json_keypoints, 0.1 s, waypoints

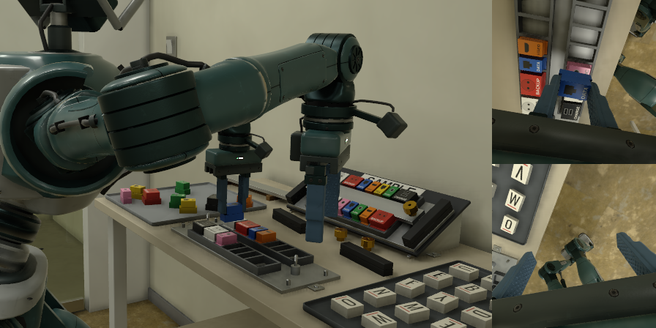R 370 -345 212, 0 0 -100, -52 -86 0, 110. L 357 125 103, -1 1 -100, -96 -29 1, 36. Base. Camera 79 -1062 435, 24 95 -19, 97 -24 3
{"right": {"points": [369.8, -344.7, 331.8, 403.9, -289.2, 211.8, 336.6, -400.5, 211.7]}, "left": {"points": [358.5, 122.9, 222.7, 330.5, 116.6, 102.9, 384.0, 132.7, 102.6]}, "base": [0.0, 0.0, 0.000]}

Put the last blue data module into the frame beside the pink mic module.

{"right": {"points": [369.6, -344.4, 331.6, 403.7, -288.8, 211.7, 336.5, -400.1, 211.4]}, "left": {"points": [357.6, 97.9, 201.2, 335.5, 91.0, 81.3, 378.6, 106.7, 81.2]}, "base": [-0.1, -0.1, 0.000]}
